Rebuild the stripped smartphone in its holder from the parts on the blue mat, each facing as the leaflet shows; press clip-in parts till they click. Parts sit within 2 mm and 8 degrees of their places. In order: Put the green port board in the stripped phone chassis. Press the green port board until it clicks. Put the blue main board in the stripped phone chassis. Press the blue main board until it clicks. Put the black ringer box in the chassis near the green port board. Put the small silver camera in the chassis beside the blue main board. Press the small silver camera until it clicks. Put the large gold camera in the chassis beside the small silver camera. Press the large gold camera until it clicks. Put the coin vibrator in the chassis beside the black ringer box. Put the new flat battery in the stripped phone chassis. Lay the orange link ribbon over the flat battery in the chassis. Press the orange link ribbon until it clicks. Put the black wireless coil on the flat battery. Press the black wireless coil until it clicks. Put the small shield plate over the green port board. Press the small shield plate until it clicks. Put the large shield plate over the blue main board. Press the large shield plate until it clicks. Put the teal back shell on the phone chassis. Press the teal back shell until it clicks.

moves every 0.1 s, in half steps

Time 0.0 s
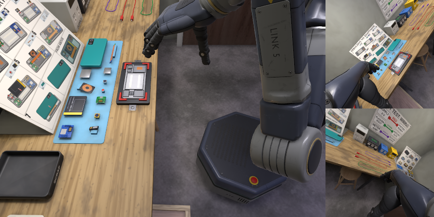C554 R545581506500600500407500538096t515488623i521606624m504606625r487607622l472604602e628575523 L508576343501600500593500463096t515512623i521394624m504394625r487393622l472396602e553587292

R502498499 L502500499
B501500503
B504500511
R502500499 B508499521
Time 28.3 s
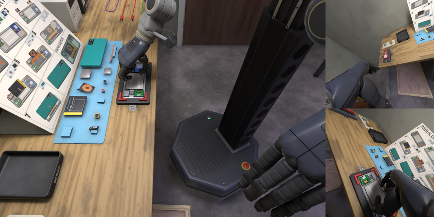C554 R474633379499600503418501443015t517525606i517566607m506544573r490540566l478539559e470576467 L541577280500600501589499545096t515512623i521394624m504394625r487393622l472396602e609587281

R455496422492426514500t500502499i500498499m500500499r500500499e483444498
R453498423491424512500t501501500i500501500m500500501r500500501l500500501e482438492
R455500426490424510500e480434481
R459500436488434507500e478424466
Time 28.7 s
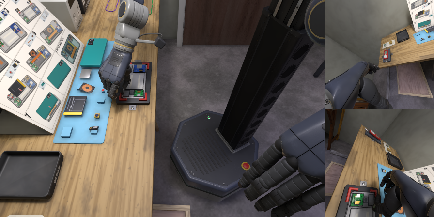C554 R464633362491599495462492408013t518527606i517566607m506543574r490540567l478539560e465562464 L542576280500600501589500545096t515512623i521394624m504394625r487393622l472396602e609587281

R464502445489442504500e477406444
R471504450489448504500r500500499e480372401
R472502456489458504500
R469496462490466503500e515384350
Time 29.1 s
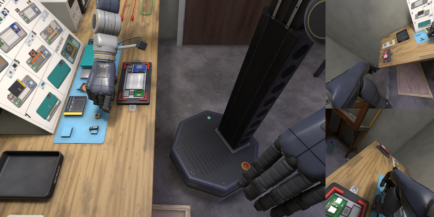C554 R457634351492598484498484401013t518527606i517567607m506543574r490540566l478539560e462535442 L541577280500600501589499545096t515512623i521394624m504394625r487393622l472396602e610587281

R471492466490470503500e516446399
R480498470493468500500e502502448
R476504466493462500500e492534463
R466508453490452499500e489560453
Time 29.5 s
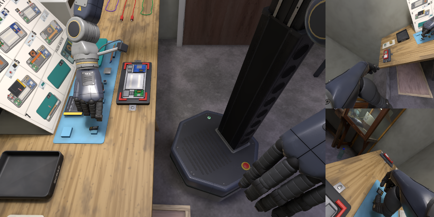C554 R451634341497597477525478406013t518527606i517567607m506543574r490540566l478539560e463531426 L542576280500600501589500545096t515512623i521394624m504394625r487393622l472396602e610587281

R469510453490452499500e491570452
R478512466494464501500e493566467
R487508482496480500500e495548484
Re498524497
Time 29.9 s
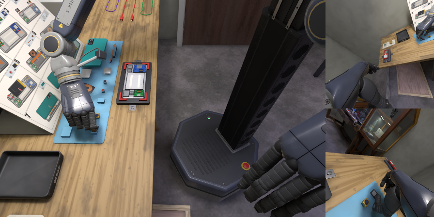C554 R447637334504596473546474415013t518527606i517567607m506543574r490540566l478539560e461544419 L542577280500600501589499545096t515512623i521394624m504394625r487393622l472396602e610587281

R499500503
Re498510504
hold
hold
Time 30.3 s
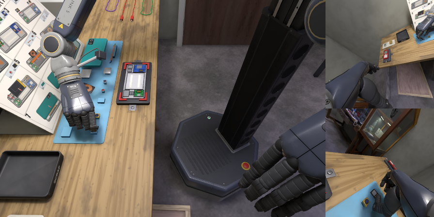C554 R447637335504596473546474415013t518527606i517567607m506543574r490540566l478539560e461546420 L542577280500600501589499545096t515512623i521394624m504394625r487393622l472396602e610587281

hold
hold
R498484504501506509500t499495500i499505500e497488515
R488472503501514518500e497474532
R473476502503528533500e502460527
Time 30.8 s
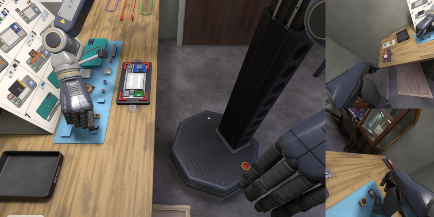C554 R445634335496596473543478413019t517523606i517570607m506543574r490540566l478539560e461543424 L542577280500600501589499545096t515512623i521394624m504394625r487393622l472396602e610587281

R461486500507540549500e508450507
R458498499513546555500
R460508498514546552500
R466514497511534540500
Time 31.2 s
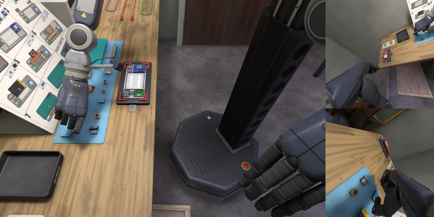C554 R434633335454588489517497401021t517522606i517572607m506543574r490540566l478539560e464533419 L542576280500600501589500545096t515512623i521394624m504394625r487393622l472396602e610587281

R478518499508522526500e513504451
R489512502505510513500e503512477
R499506505503502505500e498510497
Re497508502
